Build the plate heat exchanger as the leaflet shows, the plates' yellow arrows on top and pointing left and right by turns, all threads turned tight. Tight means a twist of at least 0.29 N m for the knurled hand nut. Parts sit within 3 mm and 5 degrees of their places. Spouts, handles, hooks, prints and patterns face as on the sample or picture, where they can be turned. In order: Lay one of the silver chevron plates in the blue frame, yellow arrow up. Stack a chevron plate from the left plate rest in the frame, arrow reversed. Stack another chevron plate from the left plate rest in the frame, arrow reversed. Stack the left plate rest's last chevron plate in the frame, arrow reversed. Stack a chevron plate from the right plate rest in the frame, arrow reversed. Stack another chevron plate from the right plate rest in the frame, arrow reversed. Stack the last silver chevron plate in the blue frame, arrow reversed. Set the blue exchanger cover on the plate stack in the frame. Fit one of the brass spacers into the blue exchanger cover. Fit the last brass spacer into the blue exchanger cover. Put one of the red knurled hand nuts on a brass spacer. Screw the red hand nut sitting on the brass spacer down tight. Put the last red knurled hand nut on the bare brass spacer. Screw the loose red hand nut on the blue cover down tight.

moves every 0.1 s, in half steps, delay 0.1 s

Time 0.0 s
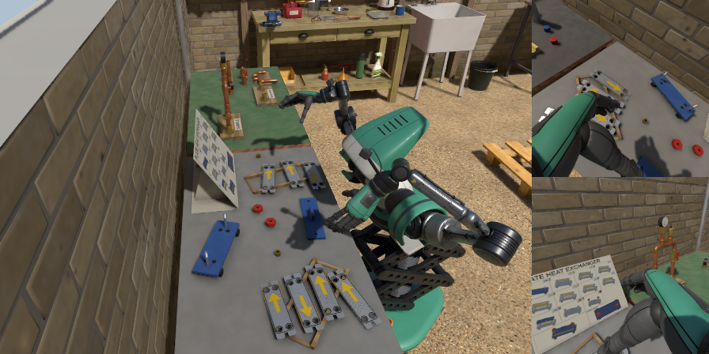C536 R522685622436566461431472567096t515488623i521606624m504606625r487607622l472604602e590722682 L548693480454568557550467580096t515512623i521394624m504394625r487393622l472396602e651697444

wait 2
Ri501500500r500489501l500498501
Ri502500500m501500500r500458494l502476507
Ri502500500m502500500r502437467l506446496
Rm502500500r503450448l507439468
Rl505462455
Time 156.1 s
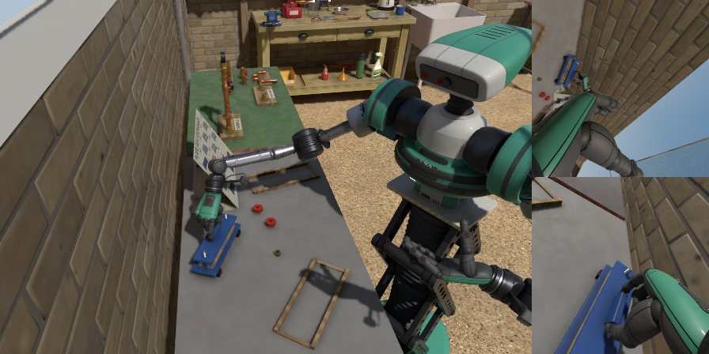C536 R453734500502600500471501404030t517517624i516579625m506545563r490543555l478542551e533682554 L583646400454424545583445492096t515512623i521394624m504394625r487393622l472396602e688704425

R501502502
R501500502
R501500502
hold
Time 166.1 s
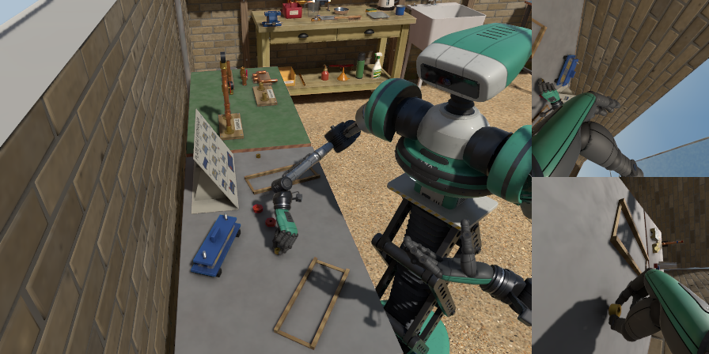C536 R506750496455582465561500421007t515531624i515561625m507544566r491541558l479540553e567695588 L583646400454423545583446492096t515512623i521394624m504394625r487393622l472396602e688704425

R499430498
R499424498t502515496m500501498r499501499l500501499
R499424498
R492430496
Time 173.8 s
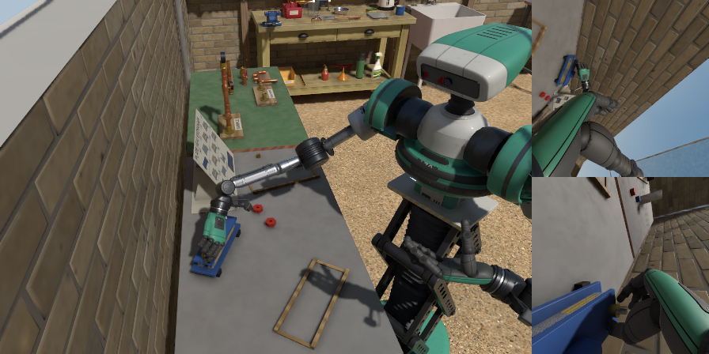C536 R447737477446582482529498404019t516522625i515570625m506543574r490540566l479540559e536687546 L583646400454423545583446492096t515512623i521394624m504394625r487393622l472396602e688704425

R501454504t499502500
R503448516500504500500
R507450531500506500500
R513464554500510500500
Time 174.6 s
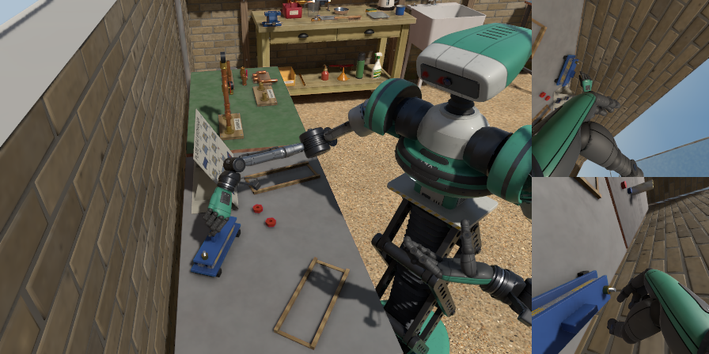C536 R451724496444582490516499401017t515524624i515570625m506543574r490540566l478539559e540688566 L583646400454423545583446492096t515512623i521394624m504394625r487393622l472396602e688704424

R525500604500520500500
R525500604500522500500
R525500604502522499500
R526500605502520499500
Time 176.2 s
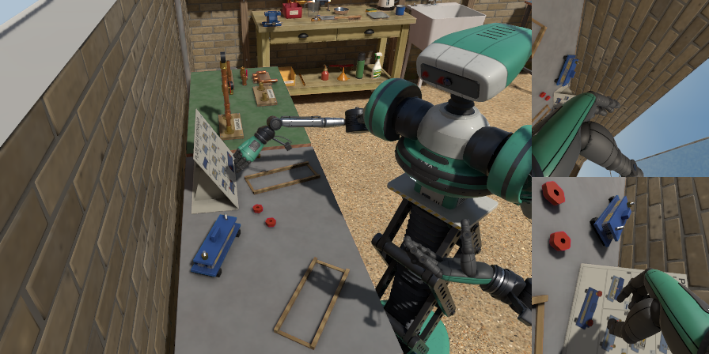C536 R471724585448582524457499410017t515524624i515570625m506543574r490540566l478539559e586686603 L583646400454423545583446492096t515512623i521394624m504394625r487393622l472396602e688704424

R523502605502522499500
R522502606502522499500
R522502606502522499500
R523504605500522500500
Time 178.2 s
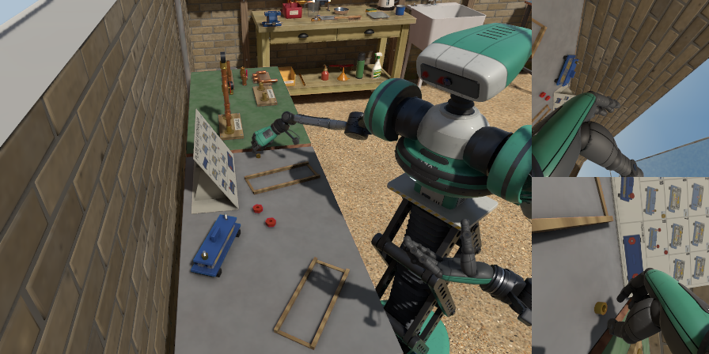C536 R487747652465582545421500439017t515524624i515570625m506543574r490540566l478539559e587690600 L583646400454423545583445492096t515512623i521394624m504394625r487393622l472396602e688704425

hold
hold
R500500500
R500506500
R500512500
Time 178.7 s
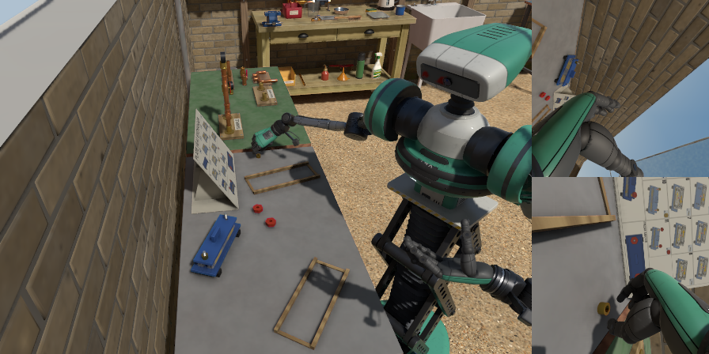C536 R487748652465582545421500439017t515524624i515570625m506543574r490540566l478539559e586690599 L583646400454423545583446492096t515512623i521394624m504394625r487393622l472396602e688704425

R500516500
R500518500
R499518498
R500514500
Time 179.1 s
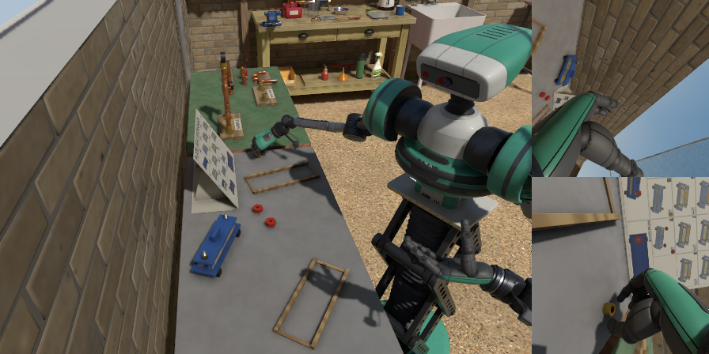C536 R487751652465582545421500439017t515524624i515570625m506543574r490540566l478539559e585691598 L583646400454423545583446492096t515512623i521394624m504394625r487393622l472396602e688704425

R500508500
hold
hold
hold
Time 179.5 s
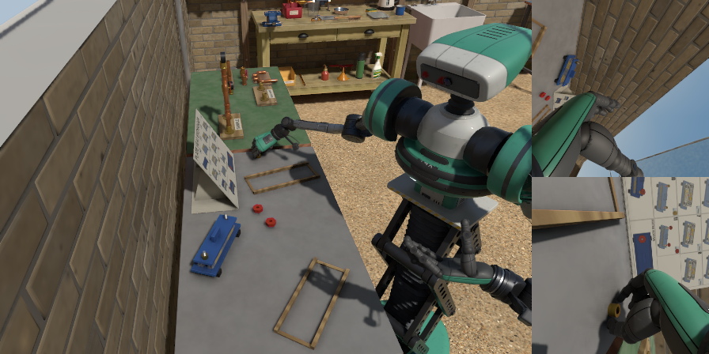C536 R487754652465582545421500439017t515524624i515570625m506543574r490540566l478539559e584691598 L583646400454423545583446492096t515512623i521394624m504394625r487393622l472396602e688704425

Rt500505500i500495500
hold
Rt500505500i500495500
Rt500505500i500495500
Ri500495500
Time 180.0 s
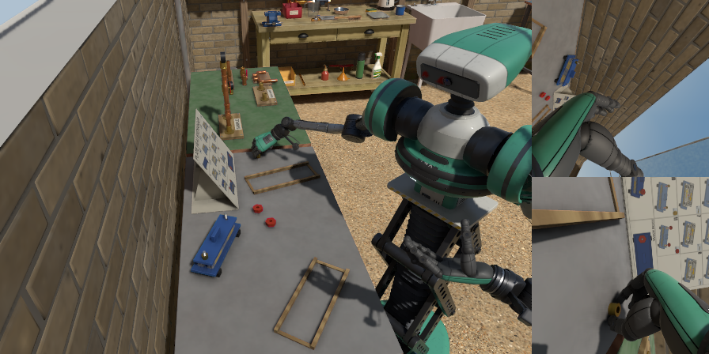C536 R487754652465582545421500439010t515529625i516565626m506543574r490540566l478539559e584691598 L583646400454423545583446492096t515512623i521394624m504394625r487393622l472396602e688704425

Rt500501500i500498500
Rt501506498i501494498m500500499r500500499
Rt501512496i502488496m500500497r500500497l501500497
Rt501516495i502485495
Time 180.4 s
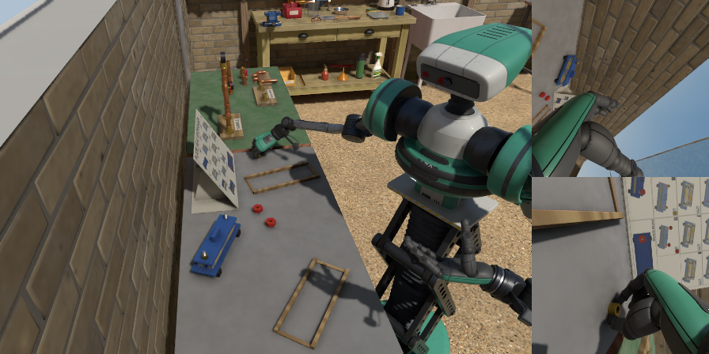C536 R487754652465582545421500439007t515531624i516562625m506543573r490540566l478539559e584691598 L583646400454423545583446492096t515512623i521394624m504394625r487393622l472396602e688704425

Rm500500497r500500497
Rt501515495i502485495m500500497r500500497l501501498
Rm500500497l501501498
Rm500500497r500500497l500501498
hold
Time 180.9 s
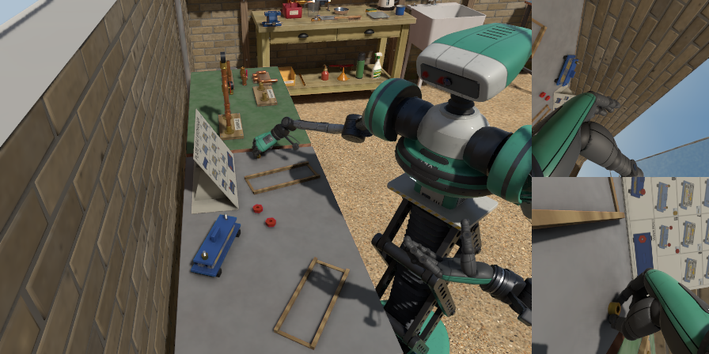C536 R487754652465582545421500439006t515532624i515562625m506544570r490540562l479540556e584691598 L583646400454423545583446492096t515512623i521394624m504394625r487393622l472396602e688704425

Rm500500497r500501497l500500498
R500494500
R500488500m500500497r500501498l500501498
R502474499
R502456499m500501498r500501498e521484516
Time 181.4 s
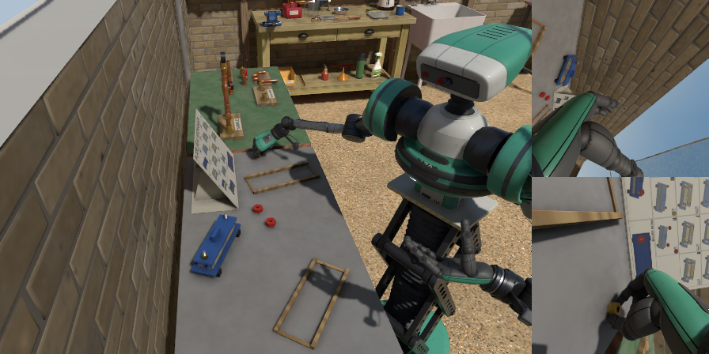C536 R487753652465582545421500439006t515532624i515562625m506544565r490541558l479540553e584691598 L583646400454423545583446492096t515512623i521394624m504394625r487393622l472396602e688704425

R500440500
R500428500
R500424500r499502499l500501499
R500422500
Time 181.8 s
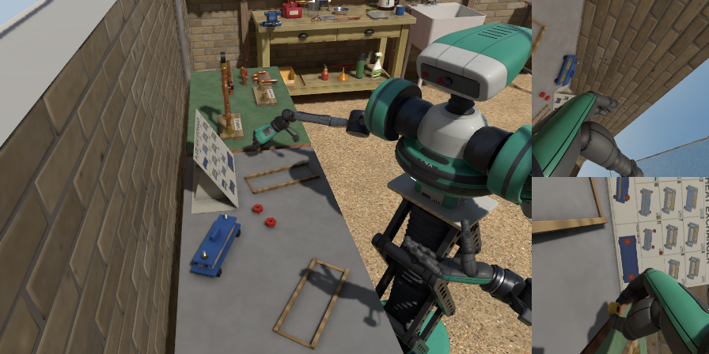C536 R487743652465582545421500439006t515532624i515562625m506545563r490542556l478541552e589687602 L583646400454423545584446492096t515512623i521394624m504394625r487393622l472396602e688704425

R497430490500498500500
R495440475500496500500
R492456455500494500500
R486472432500490500500
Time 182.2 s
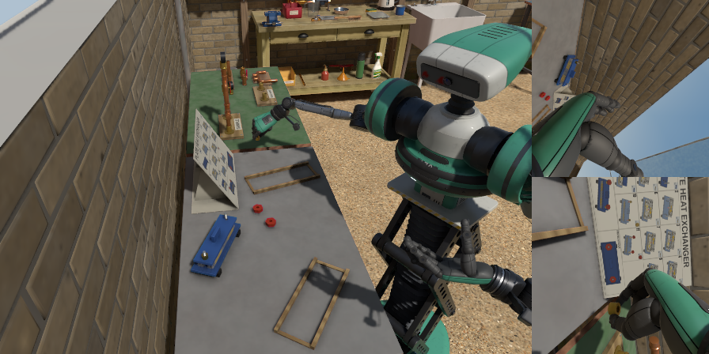C536 R486728651465582545421500438006t515532624i515562625m506545563r490543556l478542551e593683605 L583646400454423545583446492096t515512623i521394624m504394625r487393622l472396602e688704425

R481486413500486500500
R478494400500484500500
R478498394498484501500e506504498
R480498393498482501500
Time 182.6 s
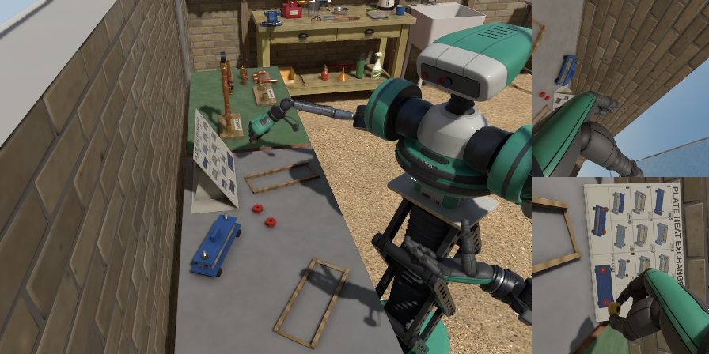C536 R483723633461582542427501431006t515532624i515562625m506545563r490543556l478542551e595684604 L583646400454423545584446492096t515512623i521394624m504394625r487393622l472396602e688704425

R480500393497482500500
R478500394497482500500
R477498392500484500500
R477498392500484500500
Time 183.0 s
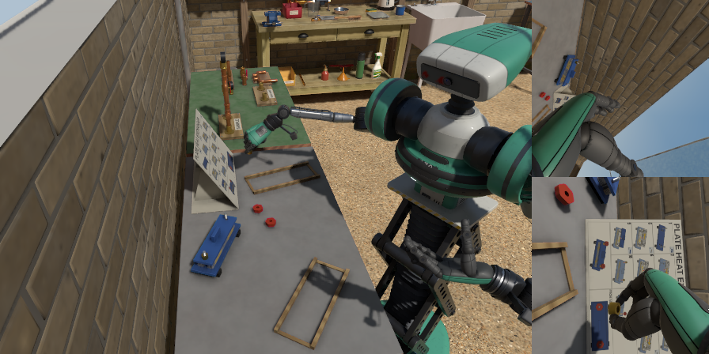C536 R478723610456582536436500423006t515532624i515562625m506545563r490543556l478542551e595685604 L583646400454423545584446492096t515512623i521394624m504394625r487393622l472396602e688704425

R478498394497482500500
R478498394497482500500
R478500394498484501500
R478500394498484501500
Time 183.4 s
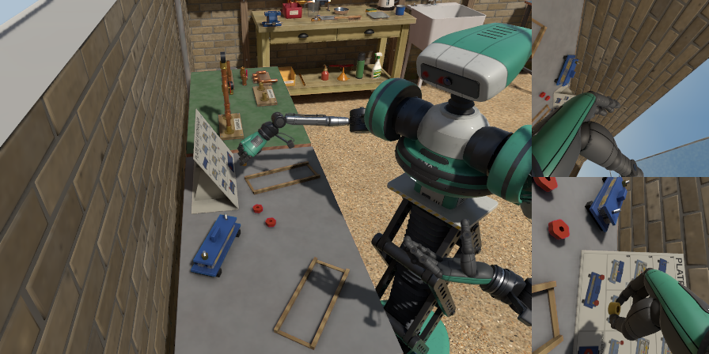C536 R473723588453583530446500416006t515532624i515562625m506545563r490543556l478542551e589686603 L583646400454423545583446492096t515512623i521394624m504394625r487393622l472396602e688704425

R478500394498482501500
R478498394500482500500
R478498394499484498500
R478498394497484500500
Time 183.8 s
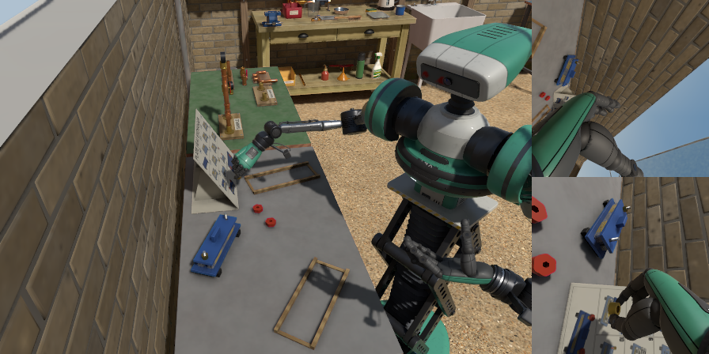C536 R469723568449583525455499411006t515532624i515562625m506545563r490543556l478542551e580686601 L583646400454423545583446492096t515512623i521394624m504394625r487393622l472396602e688704425

R478498394498482501500
R478498394498482501500
R479500398497484500500
R482504404497484500500
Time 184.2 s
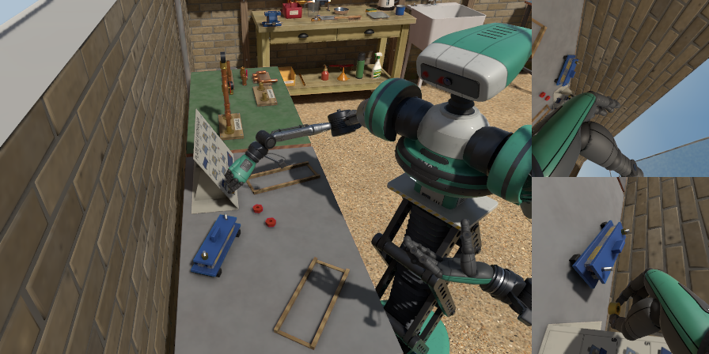C536 R464723543447583517467499405006t515532624i515562625m506545563r490543556l478542551e568685598 L583646400454423545583446492096t515512623i521394624m504394625r487393622l472396602e688704425

R484510417498486501500
R486514439498490501500
R493518462499494498500
R498516481
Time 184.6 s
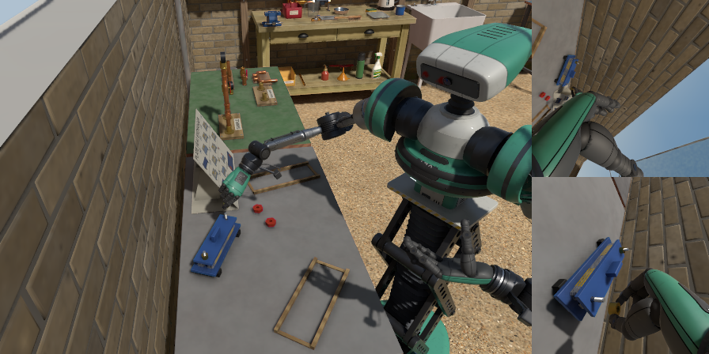C536 R460725526445583512476498403006t515532624i515562625m506545563r490543556l478542551e558685592 L583646400454423545583445492096t515512623i521394624m504394625r487393622l472396602e688704425

R501512494
hold
R500500500498500501500
hold
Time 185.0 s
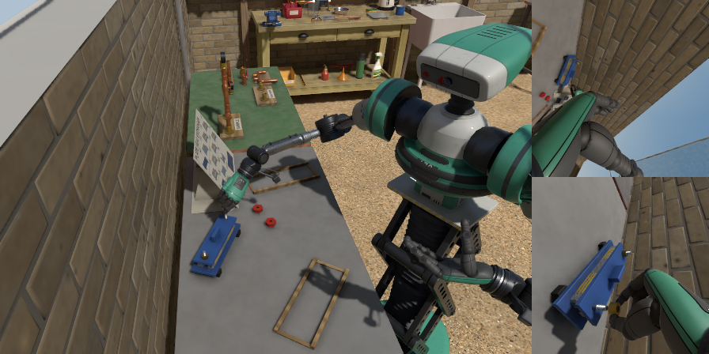C536 R460728523446583511477498403006t515532624i515562625m506545563r490543556l478542551e557686590 L583646400454423545583446492096t515512623i521394624m504394625r487393622l472396602e688704425

hold
R500500500
R500504500
R500506500
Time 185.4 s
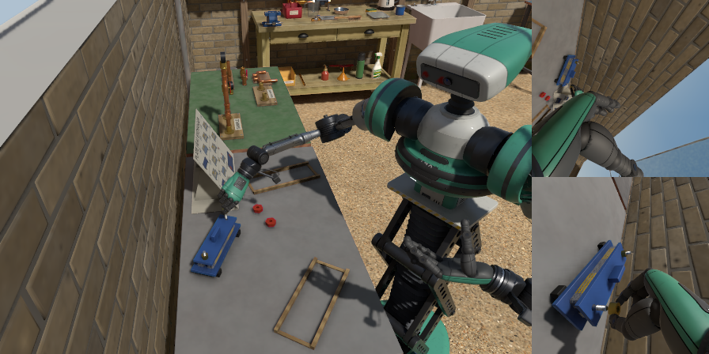C536 R460728523446583510477497403006t515532624i515562625m506545563r490543556l478542551e557686590 L583646400454423545583446492096t515512623i521394624m504394625r487393622l472396602e688704425

R498506501
R498506501
R500506500
R501506502
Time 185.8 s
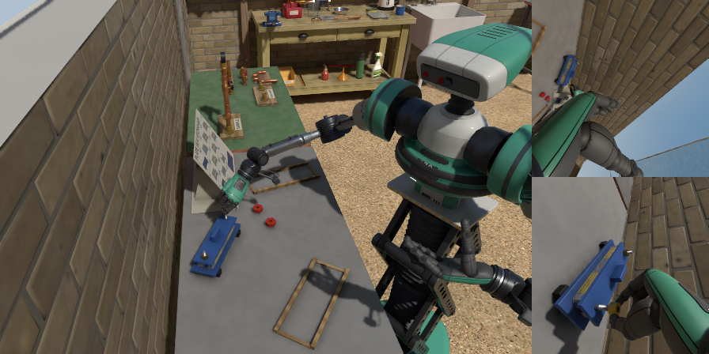C536 R460730523445583510477497403006t515532624i515562625m506545563r490543556l478542551e557687589 L583646400454423545583446492096t515512623i521394624m504394625r487393622l472396602e688704425

R501506502
R500508500
R502506499
hold
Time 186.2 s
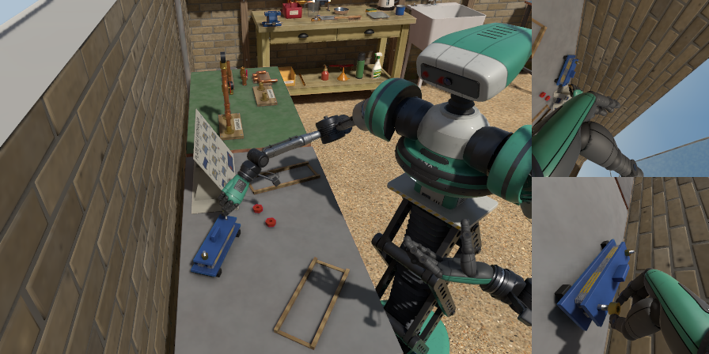C536 R460731523446583511477497403006t515532624i515562625m506545563r490543556l478542551e558687589 L583646400454423545583446492096t515512623i521394624m504394625r487393622l472396602e688704425

R500500500
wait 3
R500502500
R500504500
R502506499
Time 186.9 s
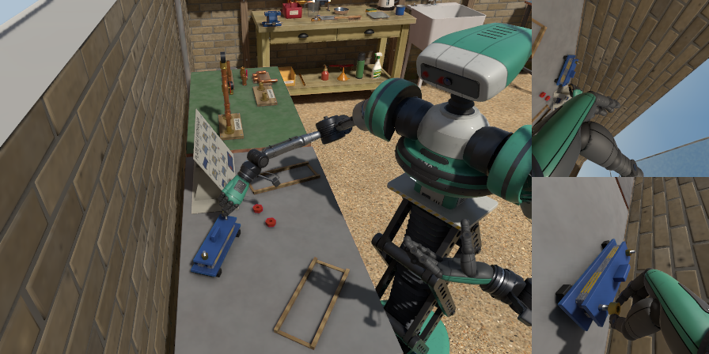C536 R460732523446583511477498403006t515532624i515562625m506545563r490543556l478542551e558687589 L583646400454423545583446492096t515512623i521394624m504394625r487393622l472396602e688704425

R500508500
R500510500
R500510500
R500510500
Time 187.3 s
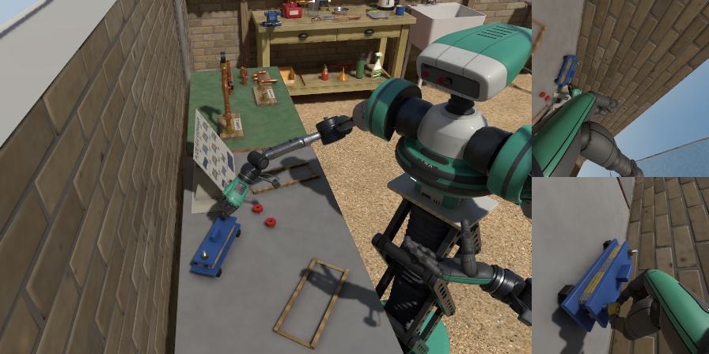C536 R460734523446583510477497403006t515532624i515562625m506545563r490543556l478542551e558688589 L583646400454423545583446492096t515512623i521394624m504394625r487393622l472396602e688704425

R500510500
R500510500
R501510502
R501510502
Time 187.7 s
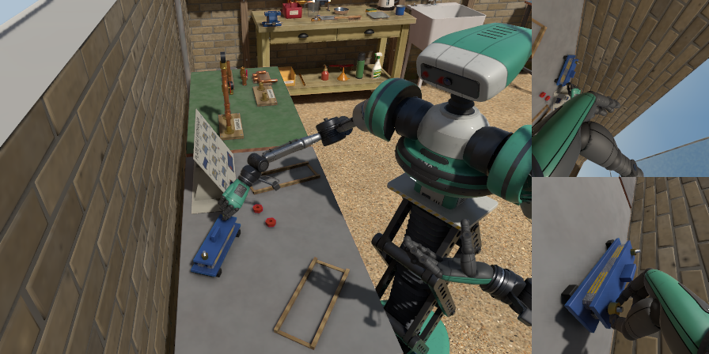C536 R460736523445583511477497403006t515532624i515562625m506545563r490543556l478542551e558689588 L583646400454423545583446492096t515512623i521394624m504394625r487393622l472396602e688704425

R500510500i503484494
R500508500
R500506500
hold
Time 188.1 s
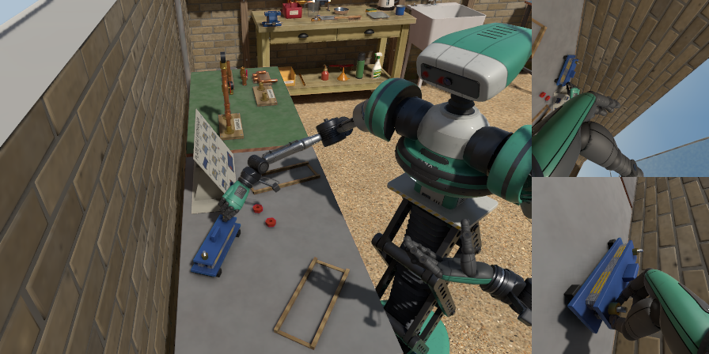C536 R460737523445583510477497403006t515532624i516561625m506545563r490543556l478542551e558689588 L583646400454423545583446492096t515512623i521394624m504394625r487393622l472396602e688704425

R500500500
hold
hold
hold
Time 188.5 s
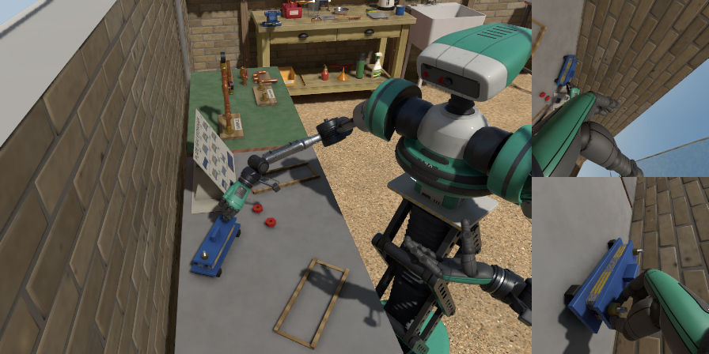C536 R460737523445583510477497403007t514531624i516561625m506545563r490543556l478542551e558689588 L583646400454423545583446492096t515512623i521394624m504394625r487393622l472396602e688704425

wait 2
Rt502514496i501487496
Rt501506499i501494499
Rt500499500i501500500
Ri501501500
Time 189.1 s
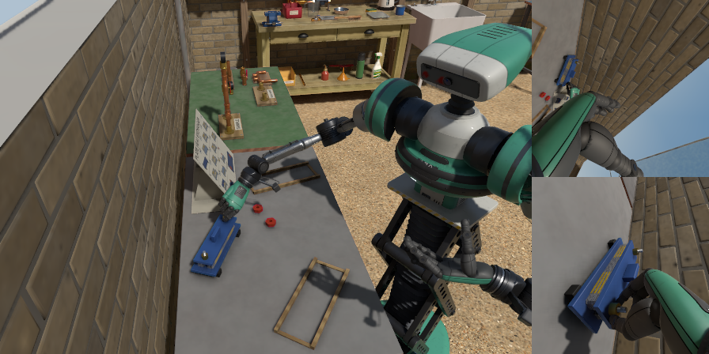C536 R460737523445583510477497403007t514531624i515562625m506545563r490543556l478542551e558689588 L583646400454423545583446492096t515512623i521394624m504394625r487393622l472396602e688704425

Rt500498500
Rt500498500i499502500
Rt500496500i499504500
Rt501491500i500511500m500500502r500498504l501498503
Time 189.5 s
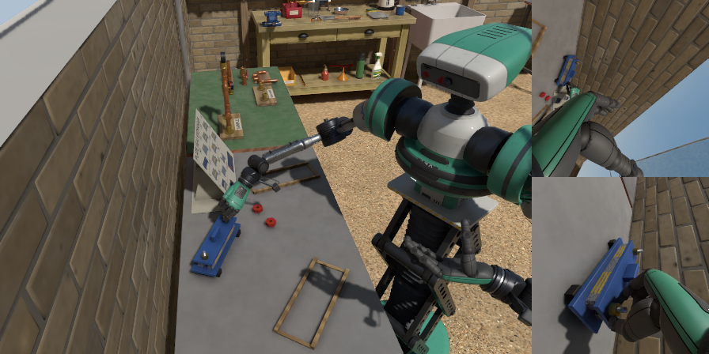C536 R460738523445583510477497403011t514528624i516564625m506545563r490543556l478542551e558689588 L583646400454423545583446492096t515512623i521394624m504394625r487393622l472396602e688704425

Rt501489500i500515500m500499507l501497504
Ri500515499m500499509r500498507l500499503
Rm500499507r500500504l500499502
Ri499500500m500500504r500500502l500500502
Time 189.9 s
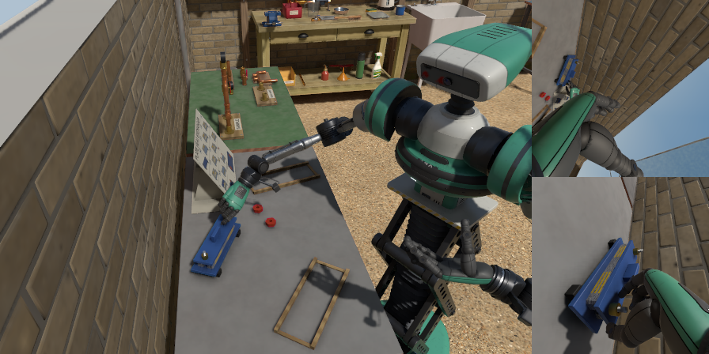C536 R460738523446583511477497403029t515518624i516580625m506543571r490541561l478540555e558689588 L583646400454423545583446492096t515512623i521394624m504394625r487393622l472396602e688704425

Rm500500502r500500502
Ri500496501r500500502l501500502
Rm500500501r500500502
Rr500500502l500500502
Rl500500502
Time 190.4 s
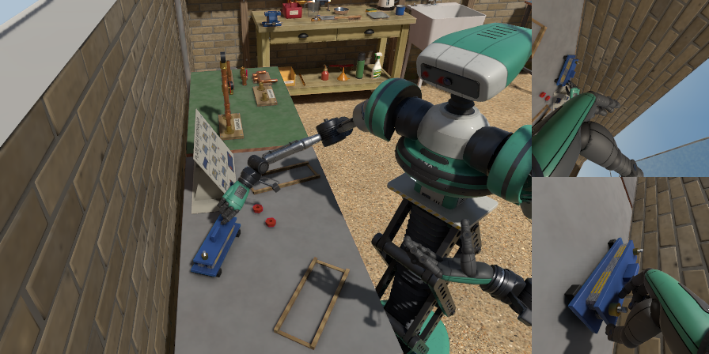C536 R460738523445583510477497403029t515517624i515577625m506543574r490541565l478540558e558689588 L583646400454423545583446492096t515512623i521394624m504394625r487393622l472396602e688704425

Rr500499501
hold
R500494500
R500486500
R501470502
R501456502
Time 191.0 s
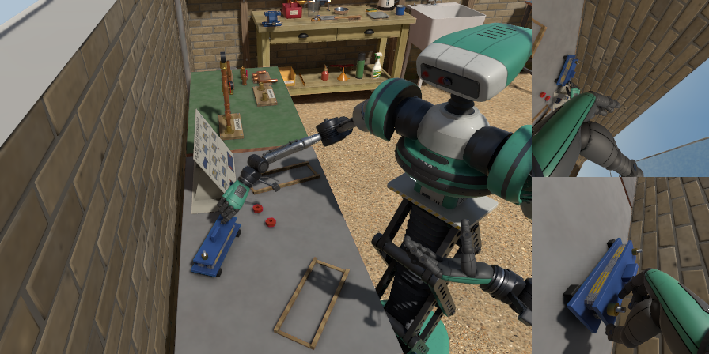C536 R460737523445583510477497403029t515516624i515577625m506543574r490540566l478540559e558689588 L583646400454423545583446492096t515512623i521394624m504394625r487393622l472396602e688704425

R505448506497506497500
R511450514497514493500
R521462526496526485500
R529476536494536479500
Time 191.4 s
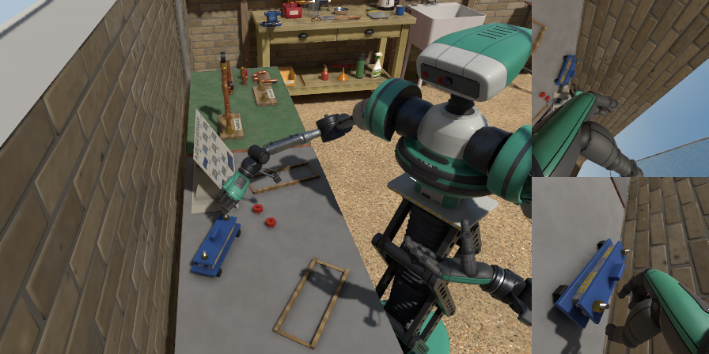C536 R461727525448585512473497404029t515516624i515577625m506543574r490540566l478540559e558686591 L583646400454423545583446492096t515512623i521394624m504394625r487393622l472396602e688704425

R538490544490544475500
R542496548487548474500
R543500553484552474500
R544500554483552475500
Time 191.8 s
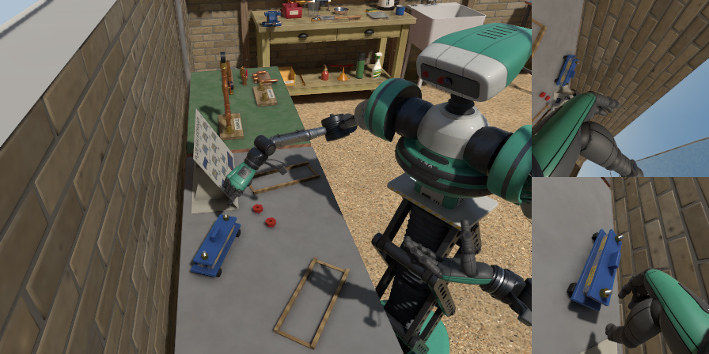C536 R468724532464592518450497414029t515516624i515577625m506543574r490540566l478540559e564688593 L583646400454423545583446492096t515512623i521394624m504394625r487393622l472396602e688704425

R544500554481552477500
R544502554480552478500
R543506553478550479500
R540510550478546482500
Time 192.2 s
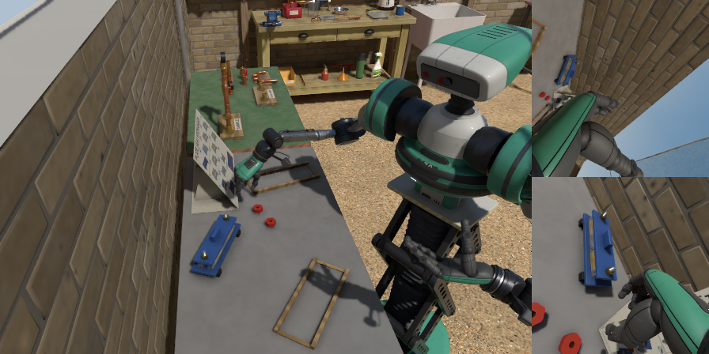C536 R479724545489598513418498442029t515516624i515577625m506543574r490540566l478540559e574693593 L583646400454423545583446492096t515512623i521394624m504394625r487393622l472396602e688704425

R533518540483536488500
R524530530487526493500
R513542516493514495500
R505552506497506497500
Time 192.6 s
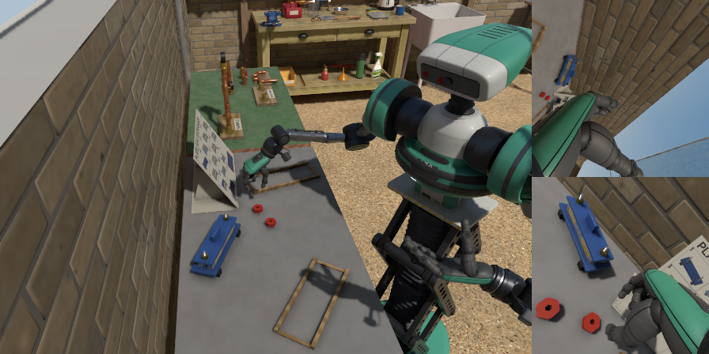C536 R486728553500600501406500466029t515516624i515577625m506543574r490540566l478540559e584698591 L583646400454423545584446492096t515512623i521394624m504394625r487393622l472396602e688704425

R501556502
R500556500
R500552500
R502546499
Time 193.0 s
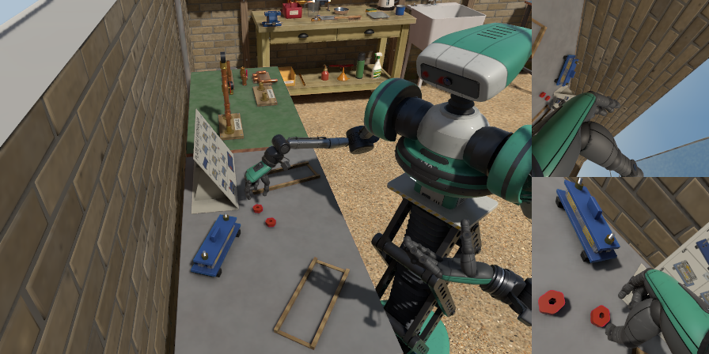C536 R487737554501600500405501469029t515516624i515577625m506543574r490540566l478540559e587700589 L583646400454423545583445492096t515512623i521394624m504394625r487393622l472396602e688704425

R502534499
R500522500
R500512500
hold
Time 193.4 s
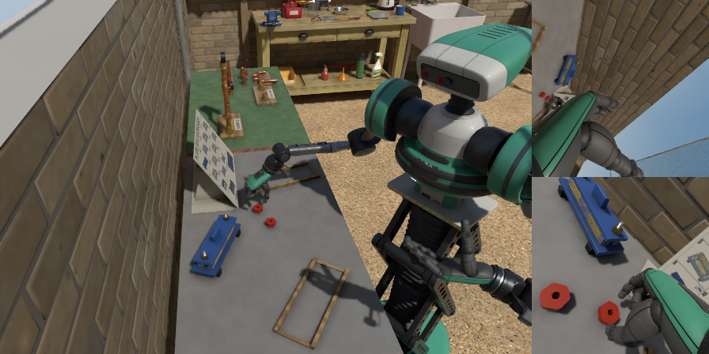C536 R487746554501600500405501469029t515516624i515577625m506543574r490540566l478540559e589701588 L583646400454423545583446492096t515512623i521394624m504394625r487393622l472396602e688704425

hold
R500502500
R500506500
R500512500
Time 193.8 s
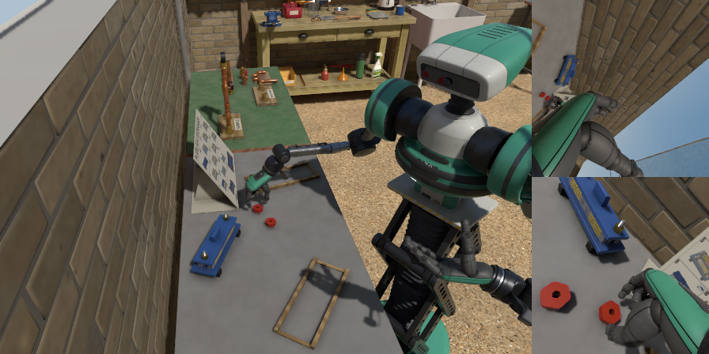C536 R487748554501600500405501469029t515516624i515577625m506543574r490540566l478540559e589701588 L583646400454423545583446492096t515512623i521394624m504394625r487393622l472396602e688704425

R500518500
R500522500
R500520500
R500514500
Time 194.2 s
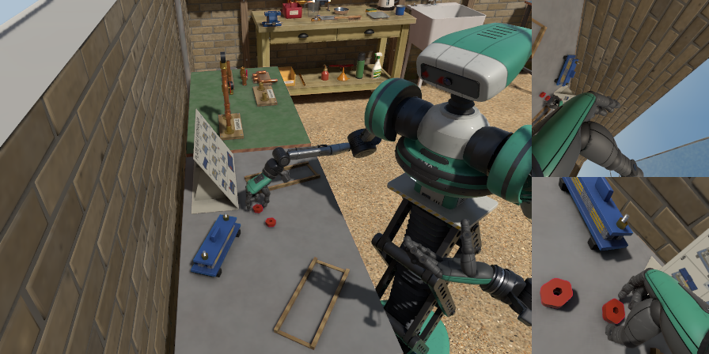C536 R487751554501600500405501469029t515516624i515577625m506543574r490540566l478540559e589702587 L583646400454423545583446492096t515512623i521394624m504394625r487393622l472396602e688704425

R500508500
R500504500
hold
hold
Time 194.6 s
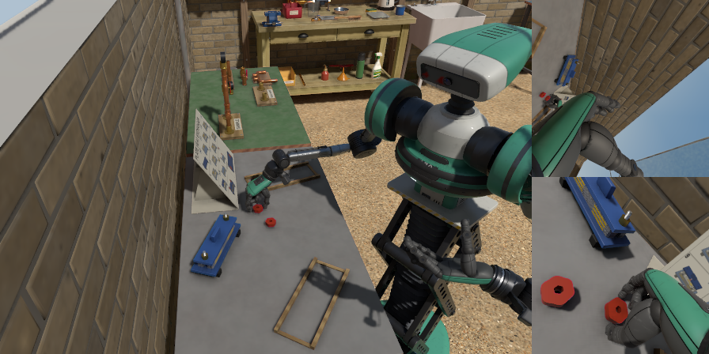C536 R487753554501600500405501469029t515516624i515577625m506543574r490540566l478540559e589702587 L583646400454423545583446492096t515512623i521394624m504394625r487393622l472396602e688704425

hold
Rt500505500i500495500
hold
Ri500495500
Rt500504500i500495500
Ri500495500
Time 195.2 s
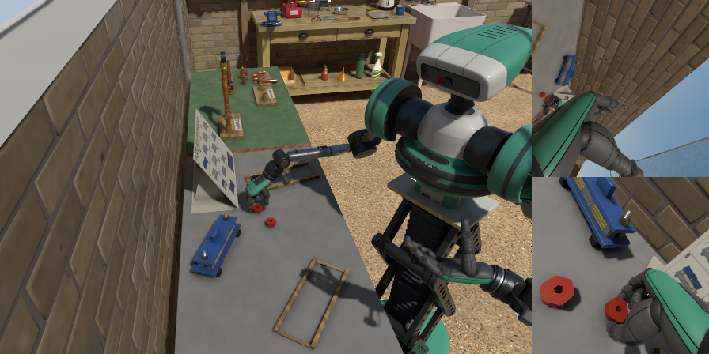C536 R487753554501600500405501469022t515521624i515572626m506543574r490540566l478540559e589702587 L583646400454423545583446492096t515512623i521394624m504394625r487393622l472396602e688704425

Rt500502499i500497499
Rt501509499i501491498m500500498r500500498l501500499
Rt501515497i502485496m500500497r500500497l501500497
Rt501517496i502484496m500500497r500500497
Rt501518496i502482496m500500497r500500497l501500498
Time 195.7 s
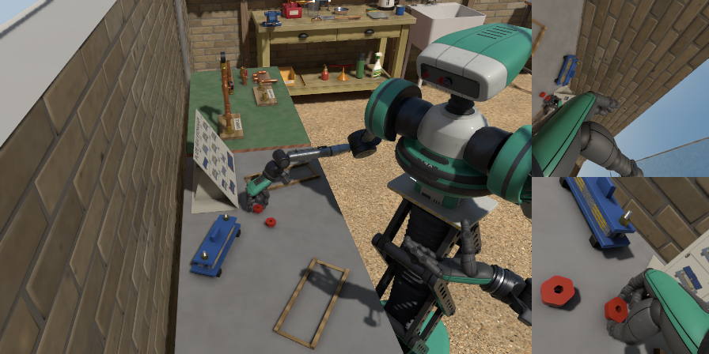C536 R487753554501600500405501469020t515522624i515571625m506543572r490540564l479540558e589702587 L583646400454423545583446492096t515512623i521394624m504394625r487393622l472396602e688704425

Rt501514497i501485497m500500497r500500497l501501498
Rt501509498i501490498m500500497l500501498
Rt501507499i501492499m500500497r500500497l500500498
R500494500m500500497l500500498
